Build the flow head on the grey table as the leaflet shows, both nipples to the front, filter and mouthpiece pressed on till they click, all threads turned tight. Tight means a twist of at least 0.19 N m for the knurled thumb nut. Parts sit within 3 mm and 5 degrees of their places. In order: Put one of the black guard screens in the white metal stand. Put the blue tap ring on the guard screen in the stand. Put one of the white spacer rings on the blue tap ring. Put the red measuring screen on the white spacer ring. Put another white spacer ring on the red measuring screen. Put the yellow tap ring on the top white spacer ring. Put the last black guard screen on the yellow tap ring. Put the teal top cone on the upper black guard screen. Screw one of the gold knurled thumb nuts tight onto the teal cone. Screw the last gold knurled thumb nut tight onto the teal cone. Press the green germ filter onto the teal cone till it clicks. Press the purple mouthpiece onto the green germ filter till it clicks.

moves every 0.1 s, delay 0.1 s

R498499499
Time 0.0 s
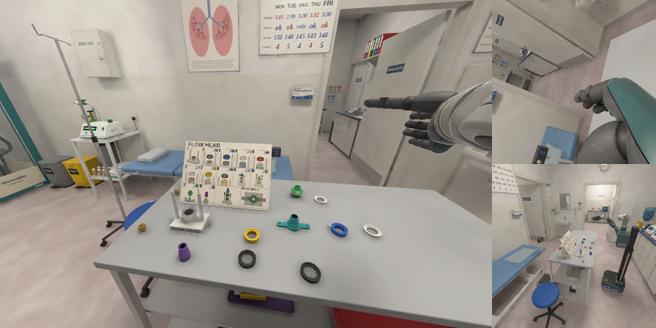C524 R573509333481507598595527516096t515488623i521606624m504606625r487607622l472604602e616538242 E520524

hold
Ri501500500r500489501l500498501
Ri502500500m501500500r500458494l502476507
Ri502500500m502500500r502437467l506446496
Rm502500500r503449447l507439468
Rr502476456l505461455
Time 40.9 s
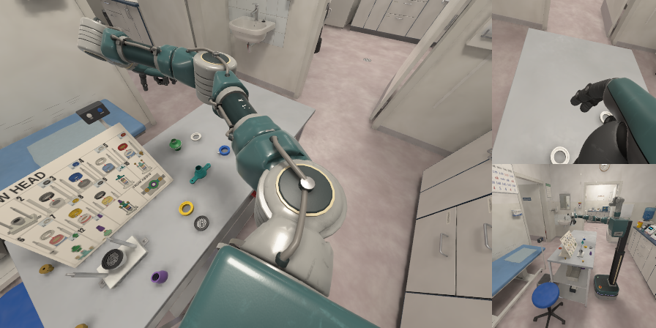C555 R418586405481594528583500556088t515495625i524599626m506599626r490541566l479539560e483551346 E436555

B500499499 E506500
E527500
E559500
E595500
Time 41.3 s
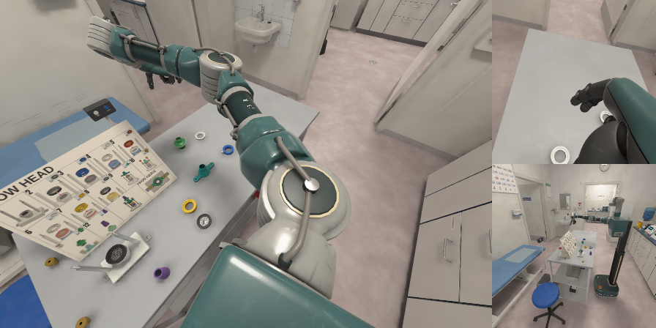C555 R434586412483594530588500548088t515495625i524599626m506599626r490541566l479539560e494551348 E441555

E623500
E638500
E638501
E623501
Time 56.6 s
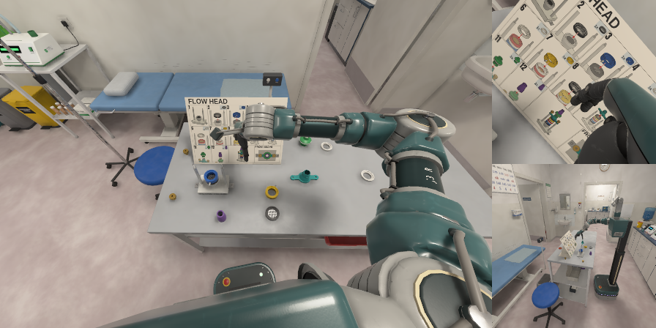C555 R504615351499600500481500598088t515495625i524598626m506599625r490540566l479539560e591564308 E490555

R559510523500520500500e528498476
R559511522500520500500e526500476
R558510523500521499500e522499479
R558510523500521499500e519498481
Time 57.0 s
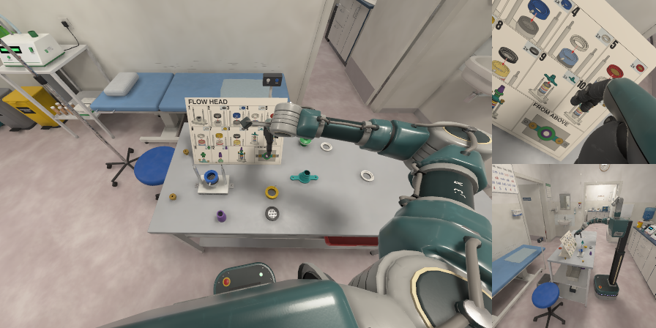C555 R529619361499600500510500600088t515495625i524598626m506599625r490540566l479539560e601563299 E490555

R558510523500521499500e516498483
R559510522501520500500e512500485
R559509523501520500500e510498488
R559510523500520500500
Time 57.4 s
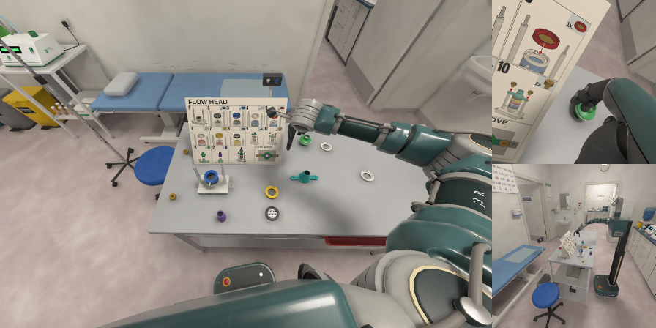C555 R554624370499600500538500592088t515495625i524598626m506599625r490540566l479539560e607563293 E490555

R558509523500521499500
R558509523500521499500
R558509523501521499500
R559510522501520500500
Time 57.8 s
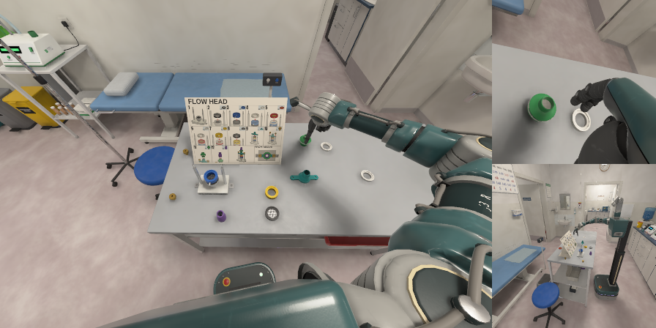C555 R579628380499600500564501577088t515495625i524598626m506599625r490540566l479539560e608563291 E490555

R557512522501520500500e493503508
R554516521500519499500
R542526517500515499500
R528536511500510499500
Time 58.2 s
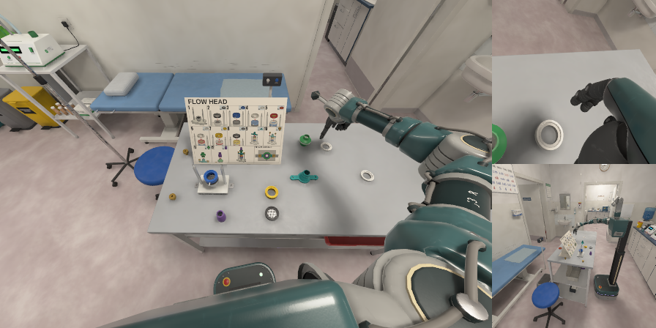C555 R601635389499600499581501558088t515495625i524598626m506599625r490540566l479539560e603566296 E490555

R513536505501505499500
R503528501
R499517498
R498509498
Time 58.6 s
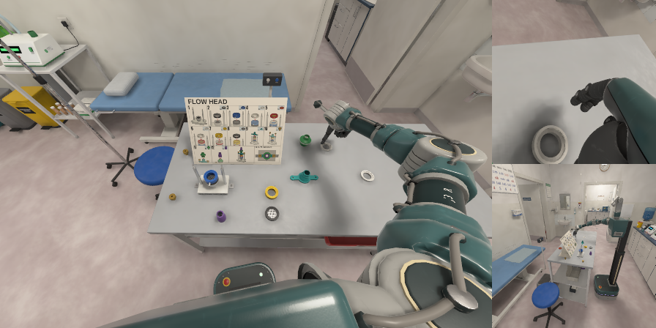C555 R605648390500600500584500554088t515495625i524598626m506599625r490540566l479539560e600572298 E490555

R498503499
R498501499
hold
hold
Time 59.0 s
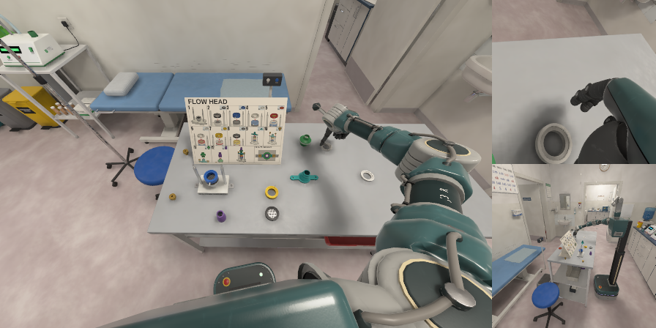C555 R605649390500600500584500554088t515495625i524598626m506599625r490540566l479539560e599572298 E490555

hold
hold
hold
R499498499
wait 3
R500505498t500505500i500496500m500495500
R501511497t500510500i500490500m500490500
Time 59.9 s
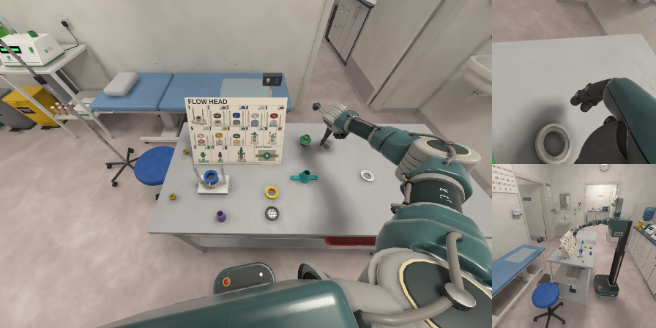C555 R605649390500600500584500554086t515496625i524597626m506598625r490540566l479539560e599572298 E490555

R502517497t500503500i499500500m500498500l500500499
R502517498i500501500m500499500l501500500
R500517498t499502500i500498500m500497500
R499515499t500503500i500497500e492506505
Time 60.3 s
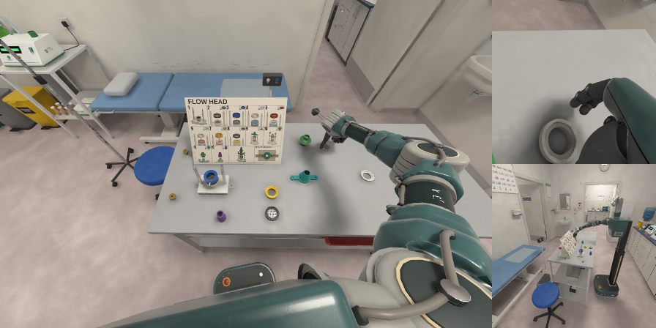C555 R606657390500600500584500554077t515500625i524594626m506593625r490540566l479539560e597576299 E490555

R500511498i500498500
R499506499t500502500i500498500
R499502498
hold
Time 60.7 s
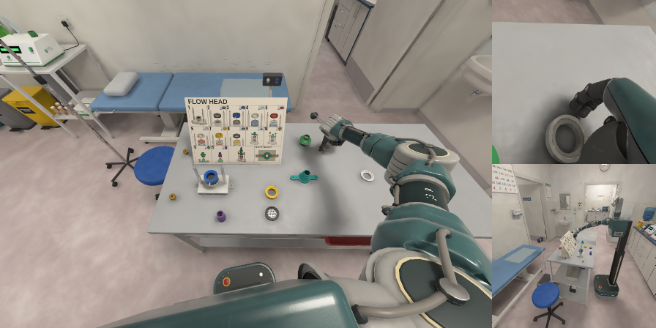C555 R606660390500600500584500554070t515504625i524590626m506589625r490540566l479539560e596577300 E490555

Rt500502500i500501500m500498500
Rt500500499i500500499m500499500
Rt500501500i500501500m500499500
Rm500498500
R499500499t500506500i500495500m500492500
Rt500511500i500490500m500488500
Ri500490500m500488500
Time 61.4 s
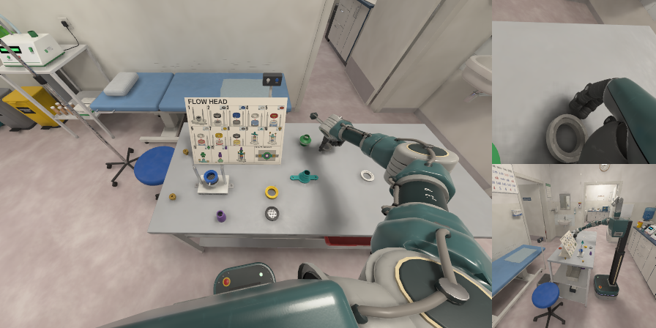C555 R606661390500600500584500554062t515508625i524588626m506583626r490540566l479539560e596577300 E490555

Rt500510500i500489500m500495500
Rt500500499i500501500m500499499
Rt500505499i500501499m500497498r500500499l500501499
Rt500509499i499500499m500494498r500500497l500500497
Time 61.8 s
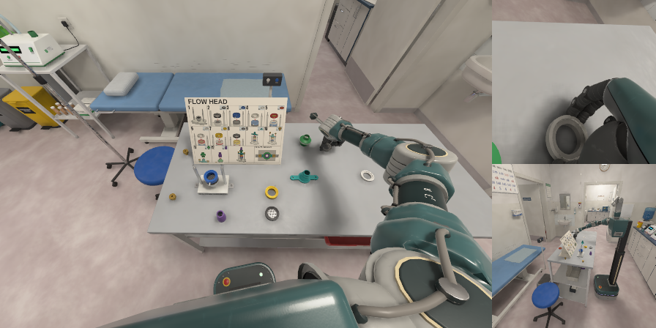C555 R606661390500600500584500554052t515512624i524580626m506579626r490540566l479539560e596577300 E490555

Rt500511500i499497500
Rt500512499i500496500m500491499r500500497l501500497
Ri500495500m500490499r500500497l501501497
hold
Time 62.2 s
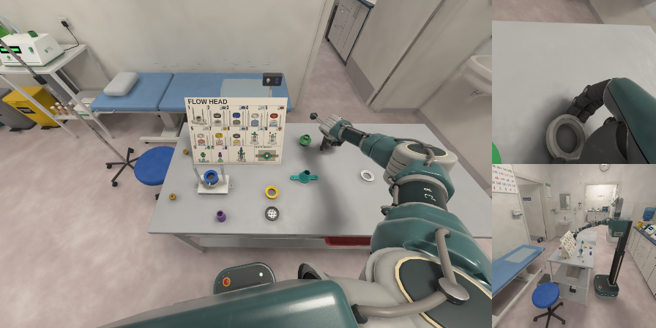C555 R606661390500600500584500554050t516514625i524579625m506579626r490540562l479539556e596577300 E490555

Rr500500497l500500498
R499497498r500500497l500500498
R498484498
R495470497500499500500
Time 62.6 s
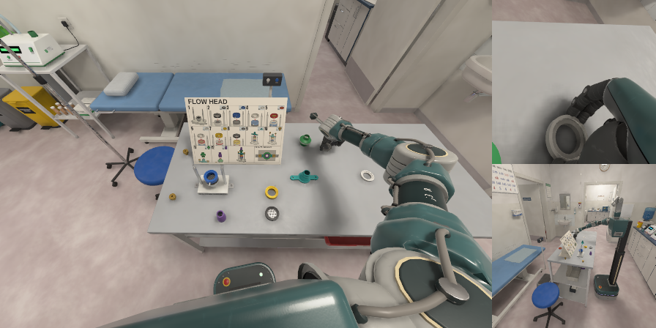C555 R606660390500600500584500554049t516514624i524578625m506578626r490540559l479540553e597576299 E490555

R484460492500495500500t499512499i500497500r500501498l500501498
R470459486500491500500
R455466481500487500500e516482487
R445475478500484500500r499502499l500501499
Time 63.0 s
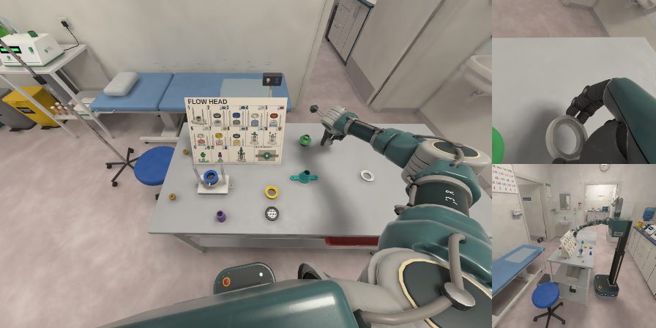C555 R597645386500600501579500561049t515513625i524578626m506578626r491541557l479541551e604569294 E490555

R440482476499482500500
R440484476499481500500
R439484476500481500500
R439483475500482501500e499497502
